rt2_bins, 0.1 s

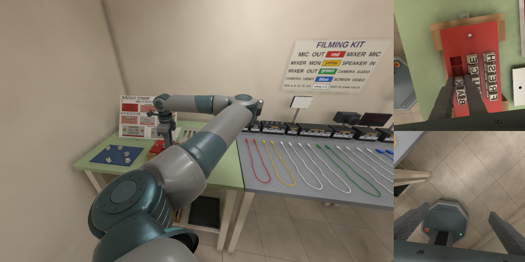R 514 -95 257, 0 0 -100, 0 -100 0, 128. L 257 652 75, 0 0 -100, 63 78 0, 23. Base. Head 60 31. Camera 101 79 527, 43 74 -51, 86 -50 0

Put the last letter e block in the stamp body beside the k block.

0 128 128 128 128 128 128 0 125 130 134 128 128 123 196 128 128 128 128 128
